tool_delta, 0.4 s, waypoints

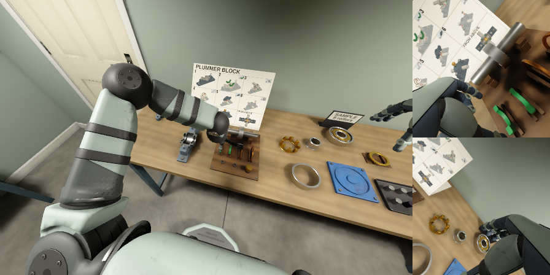R 442 257 220, 0 100 0, 25 0 97, 81, tips 13 -10 103, 18 89 104, 3 90 105, -11 90 102. L 74 523 381, 0 100 -1, -26 -1 -97, 43, tips 13 -1 105, 13 -78 105, 5 -37 62, -8 -34 55. Base. Head 14 52. Camera 599, 0 79 62, 100 0 0

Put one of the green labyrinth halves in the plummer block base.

R501499499500500500500 L499501536500500499501t500500500i500501501m500500499r500500499 B500500500
